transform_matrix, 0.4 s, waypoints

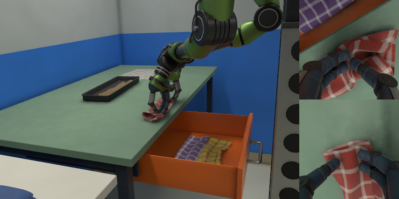R 409 -229 822, 17 -2 -99, -98 12 -17, 29, tips 0 -24 146, 12 22 146, -12 22 147. L 375 -24 823, 6 -4 -100, 55 83 0, 0, tips 0 8 147, 12 -8 148, -12 -9 147. Base. Camera -48 1023 1204, 39 -88 -28, -92 -39 -5
right matrix: -0.124 -0.978 0.167 0.409 -0.992 0.122 -0.022 -0.229 0.001 -0.168 -0.986 0.822; gripper: 0.029; thumb: 0.000 -0.024 0.146; index: 0.012 0.022 0.146; middle: -0.012 0.022 0.147
left matrix: -0.830 0.554 0.058 0.375 0.553 0.832 -0.036 -0.024 -0.069 0.002 -0.998 0.823; gripper: 0.000; thumb: 0.000 0.008 0.147; index: 0.012 -0.008 0.148; middle: -0.012 -0.009 0.147
base: 0.000 0.000 0.000

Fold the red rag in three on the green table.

right matrix: -0.122 -0.979 0.166 0.408 -0.993 0.119 -0.025 -0.229 0.004 -0.168 -0.986 0.821; gripper: 0.032; index: 0.012 0.026 0.147; middle: -0.012 0.024 0.147
left matrix: -0.840 0.540 0.058 0.376 0.539 0.842 -0.035 -0.021 -0.068 0.002 -0.998 0.821; gripper: 0.024; thumb: 0.000 0.026 0.145; index: 0.012 -0.027 0.147; middle: -0.012 -0.027 0.146
